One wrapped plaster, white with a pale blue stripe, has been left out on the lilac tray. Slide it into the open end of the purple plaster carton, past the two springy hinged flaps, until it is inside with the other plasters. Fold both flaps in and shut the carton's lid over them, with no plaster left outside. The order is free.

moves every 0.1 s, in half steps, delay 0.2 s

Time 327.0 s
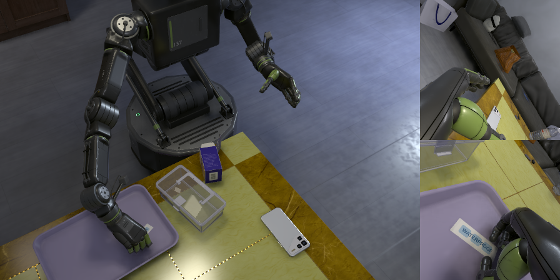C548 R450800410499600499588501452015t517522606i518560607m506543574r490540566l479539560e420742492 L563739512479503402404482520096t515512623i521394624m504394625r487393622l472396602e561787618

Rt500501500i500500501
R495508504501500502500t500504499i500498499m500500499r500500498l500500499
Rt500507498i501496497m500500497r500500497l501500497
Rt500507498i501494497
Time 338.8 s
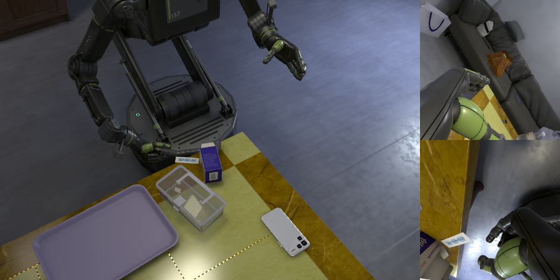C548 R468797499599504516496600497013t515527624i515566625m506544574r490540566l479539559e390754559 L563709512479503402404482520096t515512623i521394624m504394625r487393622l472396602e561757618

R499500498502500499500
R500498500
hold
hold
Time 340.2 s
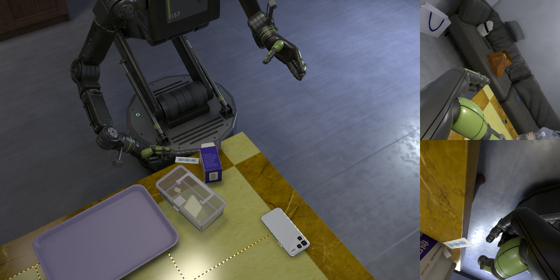C548 R468799498599500517500600500013t515527624i515566625m506544574r490540566l479539559e391754558 L563709512479503402404482520096t515512623i521394624m504394625r487393622l472396602e561757618

R527498481
R523500482
R516498485
R511498489
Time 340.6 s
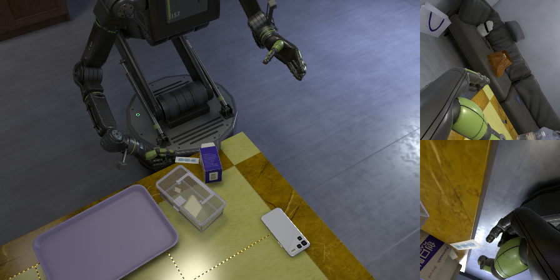C548 R473798495599500517500600500013t515527624i515566625m506544574r490540566l479539559e395756554 L563709512479503402404482520096t515512623i521394624m504394625r487393622l472396602e561757618

R508500493
R505500496
hold
hold
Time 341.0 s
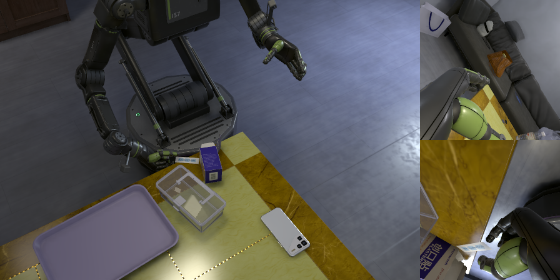C548 R475799493599500517500600500013t515527624i515566625m506544574r490540566l479539559e397756552 L563709512479503402404482520096t515512623i521394624m504394625r487393622l472396602e561757618

R502498499t500505500i500497500
R504498499
Rt500505500i500497500
Rt500504500i500496500
Rt500504500
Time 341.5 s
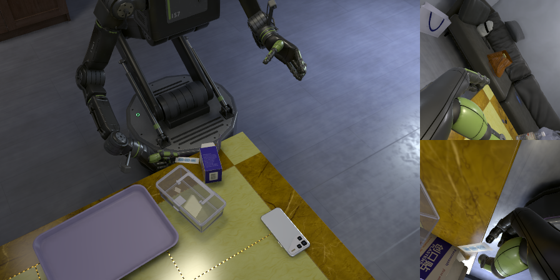C548 R476798492599500517500600500008t515531624i516564625m506544574r490540566l479539559e397756552 L563709512479503402404482520096t515512623i521394624m504394625r487393622l472396602e561757618

Rt500504500i500496500
Rt500504500i500496500
Rt500504500i500496500
Rt500504500i501496500
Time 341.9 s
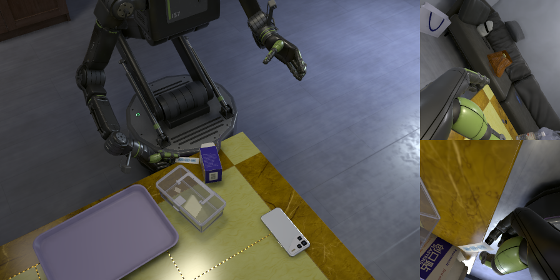C548 R476798492599500517500600500001t515536624i516560625m506544574r490540566l479539559e397756552 L563709512479503402404482520096t515512623i521394624m504394625r487393622l472396602e561757618

Rt500504500i501496500
Rt500504500i501496500
Rt500504500i500496500
Rt500501500
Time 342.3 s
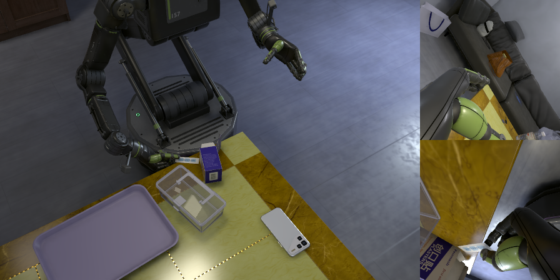C548 R476798492599500517500600500000t515540624i517555625m506544574r490540566l479539559e397756552 L563709512479503402404482520096t515512623i521394624m504394625r487393622l472396602e561757618

R499496498t501506498i501495498m500500499r500500499
R497490497t501511495i502490495m500500497r500500497l500500497
R494478496t501515494i502487494l501500497
R491470495t501513495m500500497r500500497
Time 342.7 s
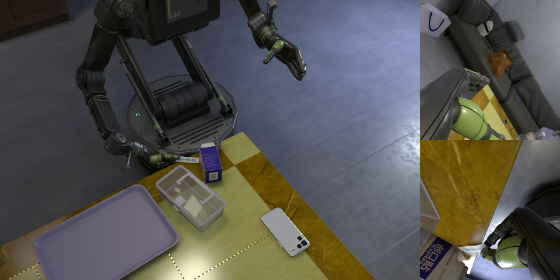C548 R476798492599500517500600500000t515541625i517553625m506544573r490540565l479539559e397756552 L563709512479503402404482520096t515512623i521394624m504394625r487393622l472396602e561757618

R493462494m500500497r500500497l501501498
R493456494m500500497l501500498
R495462493m500500497r500500497l500500498
R497474497m500500497r500500497l500500498
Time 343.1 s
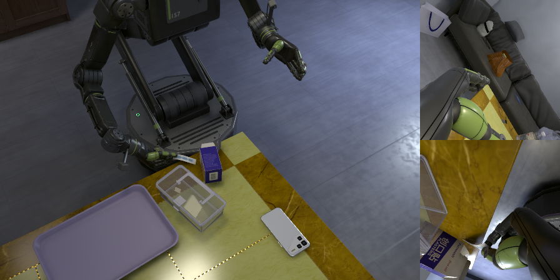C548 R474791491599500517500600500000t515543624i516553625m506544569r490540561l479540556e393754551 L563709512479503402404482520096t515512623i521394624m504394625r487393622l472396602e561757618

R499486498
Rm500500497r500501497l500501498
hold
R500498500
